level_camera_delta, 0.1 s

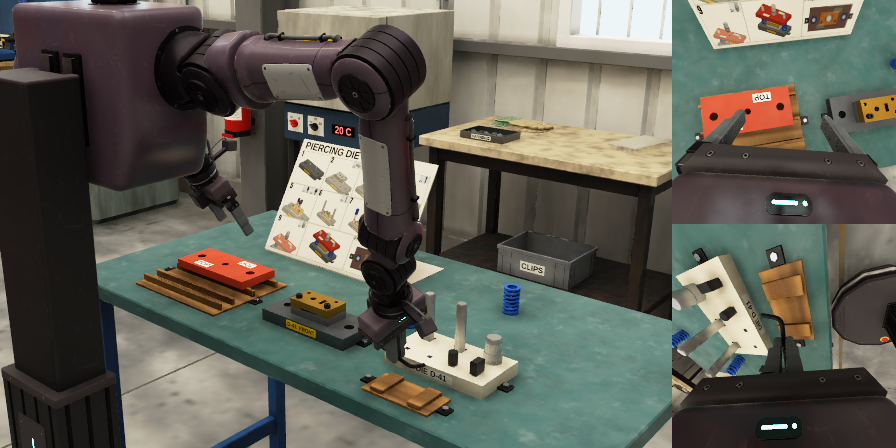R 102 643 1278, 10 90 42, -76 34 -56, 5. L -220 554 1720, 41 86 29, 58 0 -82, 110. Base. Camera 724, 0 31 95, 100 0 0

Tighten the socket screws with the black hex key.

R510533481497485484495 L501500500 B500500500
